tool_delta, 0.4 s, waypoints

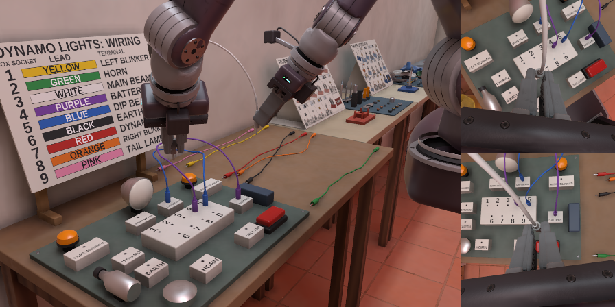R 67 215 811, -52 82 25, 44 0 90, 11. L -95 221 662, -13 82 56, 97 -1 24, 11. Base. Camera 468, 0 34 94, 100 0 0

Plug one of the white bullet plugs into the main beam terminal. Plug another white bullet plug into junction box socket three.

R541418570501501500489 L555446579500500500489 B500500500
